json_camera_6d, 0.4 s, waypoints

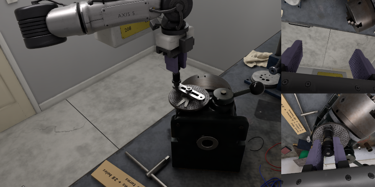R 101 -82 650, 12 79 60, 76 -47 46, 22. L 313 -353 693, 12 79 60, -75 47 -46, 94. Camera 702, -12 -79 -60
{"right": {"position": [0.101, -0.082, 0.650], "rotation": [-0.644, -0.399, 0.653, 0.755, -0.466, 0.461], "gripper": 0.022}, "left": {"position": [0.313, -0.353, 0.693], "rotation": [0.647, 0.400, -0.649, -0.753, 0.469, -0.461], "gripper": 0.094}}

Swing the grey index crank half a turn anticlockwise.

{"right": {"position": [0.100, -0.082, 0.650], "rotation": [-0.662, -0.391, 0.640, 0.740, -0.481, 0.471], "gripper": 0.000}, "left": {"position": [0.313, -0.353, 0.693], "rotation": [0.647, 0.401, -0.649, -0.753, 0.469, -0.461], "gripper": 0.094}}
